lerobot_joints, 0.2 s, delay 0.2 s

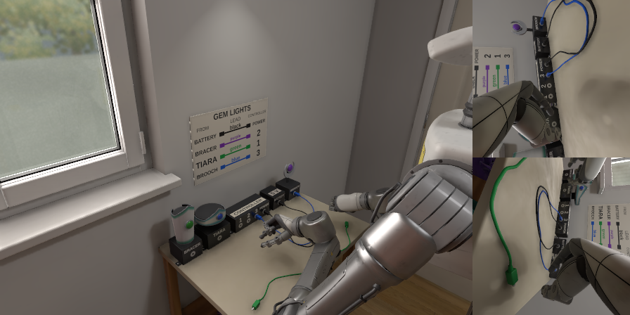R joints -14 52 -47 128 -42 -61 24, 408 -335 63, 48 -62 -62, 80 60 1, 15, tips 15 28 135, 16 73 135, 7 47 80, -11 43 71. L joints 25 20 -73 108 -31 -82 17, 531 32 71, 59 52 -62, -66 75 0, 15, tips 15 -29 134, 16 -73 135, 6 -47 80, -11 -44 71. Torso joints 803. Base. Camera 68 752 777, 58 -71 -41, -78 -63 -1
{"right_j1.pos": -14.4, "right_j2.pos": 51.9, "right_j3.pos": -46.9, "right_j4.pos": 127.9, "right_j5.pos": -42.0, "right_j6.pos": -61.3, "right_j7.pos": 23.8, "right_grip.pos": 15, "right_thumb_x.pos": 14.9, "right_thumb_y.pos": 28.4, "right_thumb_z.pos": 134.5, "right_index_x.pos": 16.4, "right_index_y.pos": 73.3, "right_index_z.pos": 135.4, "right_middle_x.pos": 7.0, "right_middle_y.pos": 46.7, "right_middle_z.pos": 79.6, "right_ring_x.pos": -11.1, "right_ring_y.pos": 43.0, "right_ring_z.pos": 71.3, "left_j1.pos": 24.8, "left_j2.pos": 20.3, "left_j3.pos": -73.0, "left_j4.pos": 107.8, "left_j5.pos": -31.0, "left_j6.pos": -82.2, "left_j7.pos": 17.1, "left_grip.pos": 15, "left_thumb_x.pos": 15.0, "left_thumb_y.pos": -28.7, "left_thumb_z.pos": 133.9, "left_index_x.pos": 16.4, "left_index_y.pos": -73.3, "left_index_z.pos": 135.3, "left_middle_x.pos": 6.4, "left_middle_y.pos": -47.1, "left_middle_z.pos": 79.9, "left_ring_x.pos": -11.0, "left_ring_y.pos": -43.7, "left_ring_z.pos": 70.8, "t1.pos": 803.1, "forward.pos": 0.0, "left.pos": 0.0, "turn_left.pos": 0.0}

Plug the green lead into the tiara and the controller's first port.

{"right_j1.pos": -18.1, "right_j2.pos": 42.9, "right_j3.pos": -49.7, "right_j4.pos": 126.3, "right_j5.pos": -49.9, "right_j6.pos": -72.6, "right_j7.pos": 25.4, "right_grip.pos": 14, "right_thumb_x.pos": 14.3, "right_thumb_y.pos": 28.6, "right_thumb_z.pos": 134.5, "right_index_x.pos": 15.8, "right_index_y.pos": 73.6, "right_index_z.pos": 135.4, "right_middle_x.pos": 6.9, "right_middle_y.pos": 46.8, "right_middle_z.pos": 79.9, "right_ring_x.pos": -11.1, "right_ring_y.pos": 43.0, "right_ring_z.pos": 71.4, "left_j1.pos": 19.2, "left_j2.pos": 18.5, "left_j3.pos": -69.8, "left_j4.pos": 108.5, "left_j5.pos": -37.0, "left_j6.pos": -95.5, "left_j7.pos": 21.1, "left_grip.pos": 14, "left_thumb_x.pos": 14.8, "left_thumb_y.pos": -28.9, "left_thumb_z.pos": 133.9, "left_index_x.pos": 16.2, "left_index_y.pos": -72.8, "left_index_z.pos": 135.3, "left_middle_x.pos": 6.2, "left_middle_y.pos": -47.4, "left_middle_z.pos": 80.2, "left_ring_x.pos": -11.0, "left_ring_y.pos": -43.7, "left_ring_z.pos": 70.9, "t1.pos": 802.5, "forward.pos": 0.1, "left.pos": 0.0, "turn_left.pos": 0.0}
